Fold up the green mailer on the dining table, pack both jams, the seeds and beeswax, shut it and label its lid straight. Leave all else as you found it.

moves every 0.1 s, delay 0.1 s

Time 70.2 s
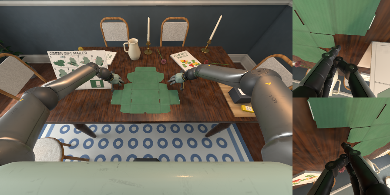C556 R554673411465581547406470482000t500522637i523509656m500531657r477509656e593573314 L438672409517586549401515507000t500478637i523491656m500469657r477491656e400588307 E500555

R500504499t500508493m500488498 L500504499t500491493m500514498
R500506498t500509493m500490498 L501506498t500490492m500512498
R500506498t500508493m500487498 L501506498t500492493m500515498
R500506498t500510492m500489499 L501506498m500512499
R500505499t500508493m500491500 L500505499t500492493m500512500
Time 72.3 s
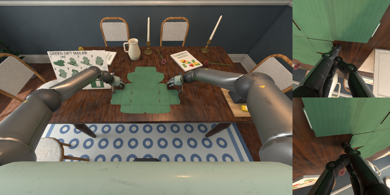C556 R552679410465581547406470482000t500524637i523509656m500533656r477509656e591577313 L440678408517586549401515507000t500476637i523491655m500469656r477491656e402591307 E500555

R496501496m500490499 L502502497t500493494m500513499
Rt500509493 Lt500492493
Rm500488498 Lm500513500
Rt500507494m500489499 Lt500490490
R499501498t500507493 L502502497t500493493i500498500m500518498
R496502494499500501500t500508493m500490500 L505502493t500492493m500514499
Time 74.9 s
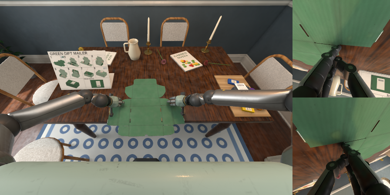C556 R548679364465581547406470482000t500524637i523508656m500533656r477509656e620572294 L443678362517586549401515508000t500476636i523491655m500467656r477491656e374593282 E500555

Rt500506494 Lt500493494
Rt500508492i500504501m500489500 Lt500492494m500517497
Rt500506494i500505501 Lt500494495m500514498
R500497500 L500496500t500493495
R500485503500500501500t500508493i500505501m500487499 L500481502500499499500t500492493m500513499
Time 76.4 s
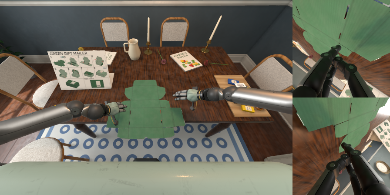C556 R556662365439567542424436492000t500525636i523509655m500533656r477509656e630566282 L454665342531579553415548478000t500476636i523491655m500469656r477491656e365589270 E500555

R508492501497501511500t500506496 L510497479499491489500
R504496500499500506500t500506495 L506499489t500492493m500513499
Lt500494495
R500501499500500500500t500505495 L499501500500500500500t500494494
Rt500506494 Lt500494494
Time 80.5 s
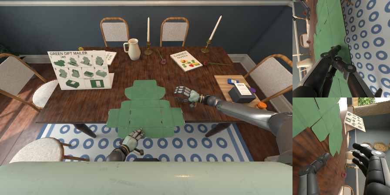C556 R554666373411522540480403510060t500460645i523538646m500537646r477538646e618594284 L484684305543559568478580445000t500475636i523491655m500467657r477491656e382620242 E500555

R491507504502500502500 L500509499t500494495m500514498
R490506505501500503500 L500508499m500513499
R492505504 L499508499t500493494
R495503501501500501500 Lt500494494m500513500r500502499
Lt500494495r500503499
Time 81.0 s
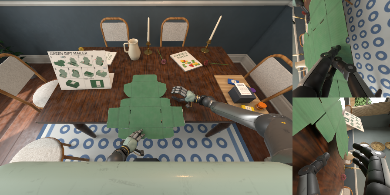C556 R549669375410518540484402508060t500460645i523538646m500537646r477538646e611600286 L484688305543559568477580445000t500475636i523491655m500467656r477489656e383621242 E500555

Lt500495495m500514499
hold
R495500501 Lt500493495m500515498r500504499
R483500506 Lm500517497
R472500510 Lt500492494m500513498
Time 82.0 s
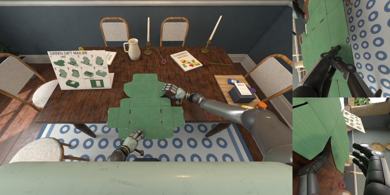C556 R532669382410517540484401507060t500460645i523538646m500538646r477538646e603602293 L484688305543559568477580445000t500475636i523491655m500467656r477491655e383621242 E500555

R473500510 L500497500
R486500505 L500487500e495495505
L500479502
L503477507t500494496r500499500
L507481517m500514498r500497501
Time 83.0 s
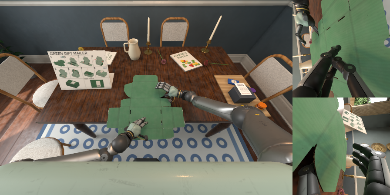C556 R522669386410517540484401507060t500460645i523538646m500538646r477538646e596603296 L490677324543559568478580444000t500475636i523491655m500467656r477491656e386622253 E500555

L505522514
L501520502
L498515496m500514499r500499500
L498515494
L498515495m500517497r500504499
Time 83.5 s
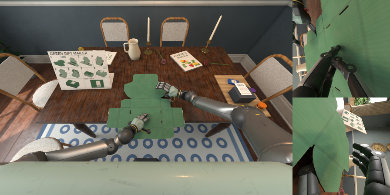C556 R522669386410517540484401507060t500460645i523538646m500538646r477538646e596604296 L493684332543559568478580445000t500476636i523491655m500467657r477485657e391624258 E500555

Lt500494495i500502500m500514498
Rt500502500 Li500502500m500514498r500512498
Lm500513499r500515497
Li500506499r500517497
R500496498500499499500t500503500 Li500507499r500519496
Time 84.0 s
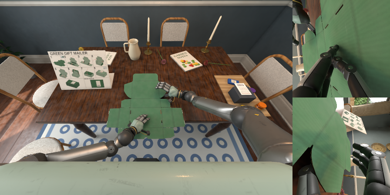C556 R522669387410517540484401507061t500459645i523538646m500538646r477538646e596604297 L493686332544558569479581446000t500476636i523486656m500468656r477479657e391624257 E500555

R500487492501494499500 Lt500494494i500509498r500521496
R500481485504490498500 Lm500513500r500522495
R499481480509488496500 Li500507498r500523495
R499485479513489495500t500503500 L499509498497500502500t500494495i500508498m500514499r500522494
R499488480513491495500 L499509497i500509498r500523494
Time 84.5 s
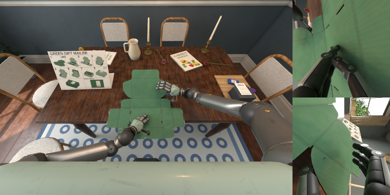C556 R521661380406518529480402494060t500460645i523538646m500538646r477538646e602597297 L493685332544558569479581446000t500476636i523488656m500467657r477482657e391624257 E500555

R498490481512491494500 Lt500493494m500516498r500524493
R498492482513491494500 Lt500492494i500509498m500516497
R498494482513492495500 Lm500513498r500524493
R498496482513492495500 Lt500493495i500509498r500524493
R499498482514491495500e504484505 Lm500513499r500525492
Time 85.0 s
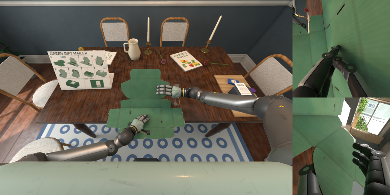C556 R521656370404521519473410466059t500461645i523538646m500538646r477538646e608588298 L493685332544558569479581446000t500475636i523490656m500468656r477484657e391624257 E500555

R499499482514491495500 Lt500493494i500508498r500526492
R498500482514492495500t500501500 Lt500493493i500509497
R499500482514492495500 Lt500495495r500527491
R499501482514492495500 Li500507498r500528491
R499502481514492496500 Li500508498
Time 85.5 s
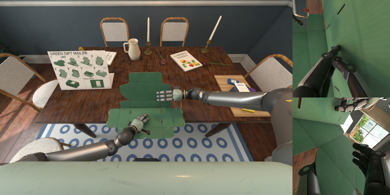C556 R520656360404526510473426439059t500461645i523538646m500538646r477538646e611581300 L493685332544558569479581446000t500475636i523491655m500467656r477485656e391624258 E500555

R499503481514492496500 Lr500529490
R499504482514492496500e505493498 Lt500493494
R500505481513492497500e506496496 Lt500491492r500530489
R500505480513492497500e506496496 Lt500493495r500531489
R501506480514491497500e506497495 Lm500514498r500531489
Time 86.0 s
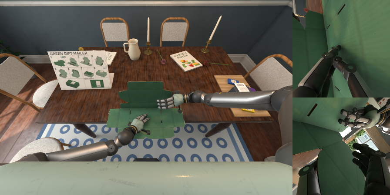C556 R521657350405530504480447417060t500460645i523538646m500538646r477538646e614576299 L493685332544558569479581446000t500475636i523491655m500467656r477486656e391624258 E500555

R502508478514491497500e506498495 Lt500494496r500532489
R502510478514492497500e506497495 Lt500493495r500532488
R502511478514493497500e507499493 Lr500533488
R501513478514494498500e507503491 Li500506498m500514499r500535487
R502516477514494498500e507507489 Lt500494494r500535486
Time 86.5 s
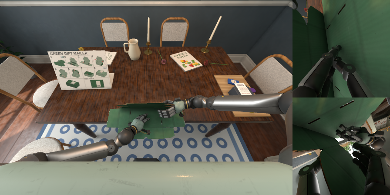C556 R522662339406535499491474404059t500460645i523538646m500538646r477538646e618575296 L493685333544558569479581446000t500474636i523492655m500467655r477486656e392624258 E500555

R502515480513495498500e506507490 Lm500515500r500536486
R501511487508496498500t500501499e503504495 Lm500515500
R501507493504498499500t500502499 Lr500536485
R501505496502499500500 Lt500494494m500515499
R500501501499500500500t500504499 Li500505499r500537485
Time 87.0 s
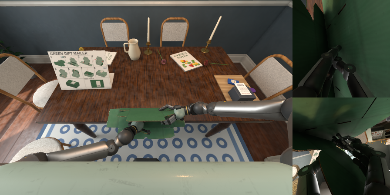C556 R522667331407537499497492400062t500458645i523538646m500538646r477538646e620578291 L493685333543557569478581446000t500475636i523492655m500466657r477487656e392624258 E500555

R500491513491503501500r500500501 Li500504499m500518497r500537484
R499483525484506502500t500505500 Lt500493495m500515498
R498481528483507503500 Lt500493494r500538483
R498483529483508504500 Li500503499r500538483
R498487529484510504500r500500499 Lt500495495m500514499r500538483
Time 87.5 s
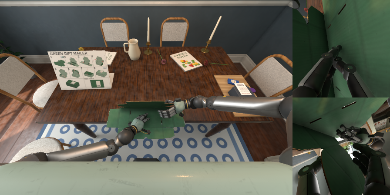C556 R522660341406533500490471405058t500462644i523538646m500538646r477538647e619578292 L493685333543557569478581446000t500475636i523493655m500467656r477488656e392624258 E500555

R497490529485510505500 Li500502499r500538482
R497493529485509505500t500501500 Lr500539482
R498497529484508504500t500500501
R499500530483507503500t500499500 Li500501500
R502502529484506502500t500498500 Lt500494496m500514498r500539481
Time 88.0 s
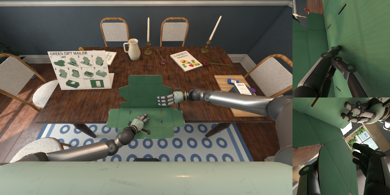C556 R521656358404527507479442421057t500462645i523538646m500538646r477538646e615584294 L493685333543557570478582446000t500475636i523493654m500467656r477489656e392624258 E500555

R509503526485505501500t500498500 Lr500540481
R521503521488504499500 Li500502500
R537504512493502497500 Lt500494495
R548503507496501496500 Lt500495495i500501500m500514499r500541481
R553503506497501495500 Li500499500
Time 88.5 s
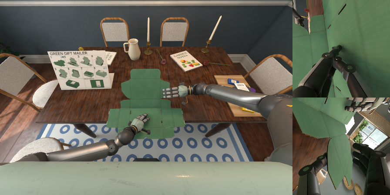C556 R534657369405529507473427438059t500461645i523538646m500538646r477538646e611586297 L493685333543557569478582446000t500474636i523493655m500467656r477489656e392624258 E500555

R546503505497501495500 Lm500514500r500541480
R524502503 Lt500495495
Lr500542480
R498501499 Lm500515499
Lt500494495i500499501m500514498r500542479
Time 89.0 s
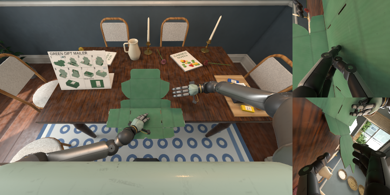C556 R549658371406534507468426441059t500461645i523538646m500538646r477538646e613583297 L493685333543557570478582446000t500476636i523492655m500467656r477489656e391624258 E500555

R499500498500500499500 L498511494m500514498r500543479
R500499496499501497500 L499508497497500501500m500517497
R500497494498502495500 L501505500498500500500i500500499m500513499
R499497492498503494500 L502502502t500493494i500497500r500540479
R500498491498503494500e512483495 L502501502498500500500
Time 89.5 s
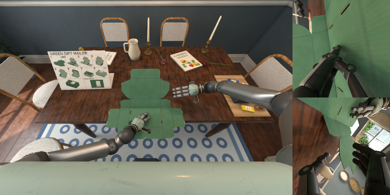C556 R549657369408539508463427443059t500461645i523538646m500538646r477538646e615580296 L494683334543557570478582447000t500476636i523492656m500468656r477498654e392624258 E500555

R500497492498502494500 L502500502i500496501r500531482
R500496491498503493500t500497500i500503500m500503500r500502500 L502498501t500494495i500497501r500525486
R500495486496505489500t500493500i500506500m500507500r500506500 L500495499499500500500i500496501r500520489
R500493482495506486500i500506500 L499492497i500496501r500512493
R500492480495506485500 L498489497r500505497e495494504
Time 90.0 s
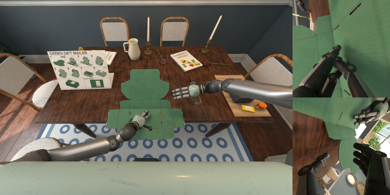C556 R550655363417554513448431451066t500458645i523541646m500541647r477541646e622569291 L495679336543557570478582447000t500475636i523490656m500467656r477520643e392624260 E500555

R500493480495506485500 L499487498r500495502
R500493480494506484500 L498487499t500494496m500514498r500475512
R497495481494506485500 L497488496500500499500r500471513
R492497484495506485500 L493490492502501499500r500476510
R485501487495506485500 L489492486503502498500t500494495r500486505
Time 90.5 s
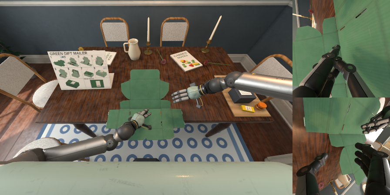C556 R550652353437577515424445465072t500454645i523544646m500544646r477544646e628559285 L494672335544557570478582447000t500475636i523489656m500468656r477502652e390622261 E500555

R477505491495505486500 L482496480505502497500t500495495m500514499r500492502
R472508493495505487500 L478498476506502496500
R468510494495506486500 L476499472507503496500t500495495m500514500
R467511494495507486500e462493539 L475499471508503496500
R467511493495507485500 L474499470508503496500
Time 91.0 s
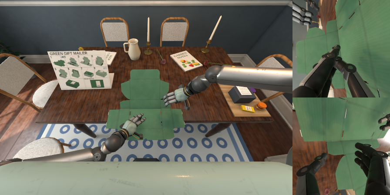C556 R537656349461591512409464479072t500454645i523544646m500544646r477544646e619556297 L484670323550547572481588456000t500475636i523489656m500467656r477491655e379616251 E500555

R467511493495506485500 L475498470507503495500m500515499
R467511494495506486500 L476499471507503495500m500517497
R467511494495506485500 L475499471507503496500t500494495m500514498e483480488
R468511493495506485500 L475499471507503496500m500514498
R469513493495506486500 L477500472508503495500m500513499
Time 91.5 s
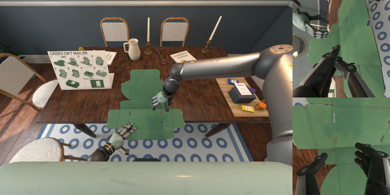C556 R520662346489599506401490492072t500454645i523544646m500544646r477544646e591555317 L470667307558533574485594469000t500476636i523489656m500468656r477491655e369605241 E500555

R474516495496505489500 L480504473509503495500
R481519496497504492500 L485508475510504495500t500494494
R487525497 L491513476512505493500m500513500
R493529498e480515501 L494517479513505492500
R496527499e486514500 L496516482512504494500t500494495m500514499
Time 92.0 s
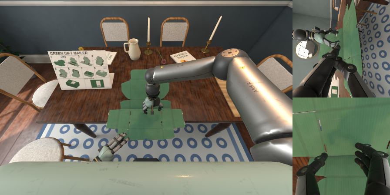C556 R509673344505600500400505500072t500454645i523544646m500544646r477544646e565562324 L462671293567512573495599489000t500476636i523489656m500467656r477491655e367603235 E500555

R496522500 L498512486509503495500m500517498
R498518499 L499507492t500492493m500514498
R500514499 Lt500492494
R501512499 Lt500491493m500513498
R502513499 Lt500494495
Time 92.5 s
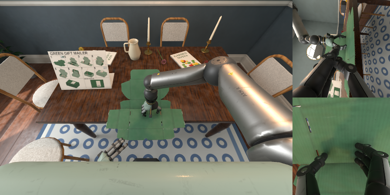C556 R507682344504600500400504500071t500454645i523543646m500543646r477543646e561568324 L460674288570500571500600499000t500475636i523489656m500468656r477491655e372609232 E500555

R503512499500500498500i500502501m500502501r500502501 Lt500492494
R503512499i500503501 Lt500493495
Ri500504502m500503502 Lt500494496
Rr500504502
Ri500505502m500504502 Lt500493494
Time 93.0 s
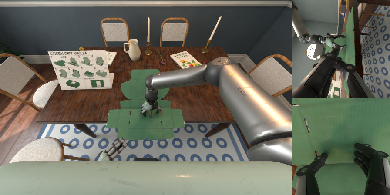C555 R506682345502600500400502499070t500454645i523542646m500542646r477542646e562569324 L460675289570500571500600499000t500474636i523489656m500467656r477491655e372610233 E500555

Rm500505502 Lt500495495
R503512499i500506502r500505501 L501501501m500514499
Rm500505501r500505501
Ri500506501m500505501r500505501 L501501501t500495495m500514500
Ri500506501m500505501r500505501 Lm500514499
Ri500507501m500506501r500506501
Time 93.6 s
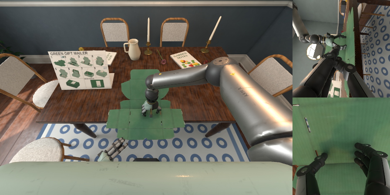C555 R507682345501600500400501499071t500454645i523543647m500543647r477543647e562569324 L461675289570500571500600499000t500475636i523489656m500467656r477491655e372610233 E500555

Li500501499m500509499
Lt500503502i500494500m500506499r500493501
Ri500507501 Lt500525514i500475501m500487500r500475502
Rm500506501r500506500 Lt500560520i500450497m500467496r500453498
Ri500507501 Lt500589510i500438491m500454489r500445492
Lt500582499i500449489m500465490r500460492
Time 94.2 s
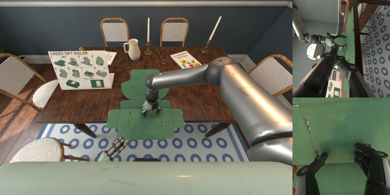C555 R507682345502600500400502499072t500454645i523543647m500544647r477544647e562569324 L461674289570500571500600499019t500493647i523475658m500456656r477471657e372610233 E500555

Ri500507501r500506500 Lt500556491i500470490m500481493
Lt500528492i500485493r500487495
Ri500508501 Lt500516493i500493495m500500499
Lt500507497i500497497m500503500r500496498
Rm500506500 L501502500t500501498i500502499m500506500r500502499
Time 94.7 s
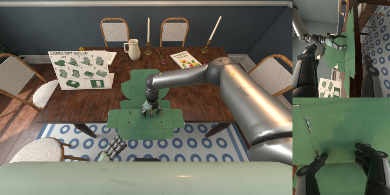C555 R507682345502600500400502499072t500454645i523544647m500544647r477546647e562569324 L461674289570500571500600499126t500572647i523429648m500422647r477428648e372610233 E500555

R501513499r500503500 L502504500t500494499i500507499m500507498r500507499
L503506501501501500500t500490499i500509499m500509497r500510499
Rr500502501 L503506501t500492499i500510499m500506497r500510499
Rm500506501r500501501 L503505501t500492499i500510500m500506499r500510500
L503505500t500493500i500511500m500508500r500510500
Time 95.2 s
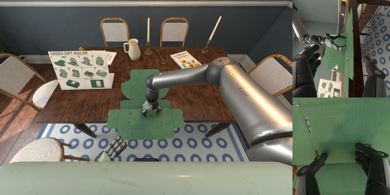C555 R507682345501600500400501499073t500454645i523544646m500544646r477547646e562569324 L461676290571500571500600500113t500567645i523437646m500436647r477437647e373611233 E500555

Ri500508501r500500501 L503505500t500493500i500511500m500510500r500511500
L503506501t500492500i500512500m500512500r500512500
Rr500499501 L502506501t500492499i500512500m500512500r500512500
L502505501t500492499i500512500m500512500r500512500
L503505500t500492499i500505500m500512500r500505500
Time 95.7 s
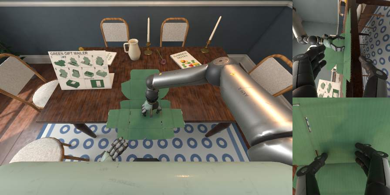C555 R507682345501600500400501499072t500454645i523544646m500544646r477546647e562569324 L463678290571500571500600500089t500557645i523454646m500450646r477453647e375613233 E500555

Ri500509501r500498501 L503505500t500491500i500505500m500505500r500505500
L503506501t500490500m500505500
L503506501t500489500m500503500
Rr500497501 L503505501t500496500i500503500m500504500r500503500
Rm500507501 L503506501t500501500i500501500m500501500r500501500
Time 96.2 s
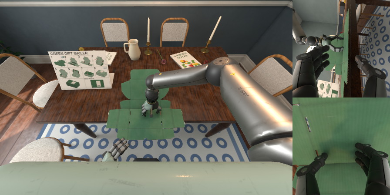C555 R507682345501600500400501499072t500454645i523544646m500544647r477546647e562569324 L464681290571500571500600500067t500545645i523461646m500460646r477461647e377615233 E500555

Rr500497500 L504507501t500499500m500501500
Ri500510501r500496500 L505506502t500495500i500502500m500502500r500502500
L505505503t500483498i500508499m500508499r500508499
L504504503t500498500i500499500m500500501r500499500
L505504504t500501500i500498500m500498500r500498500
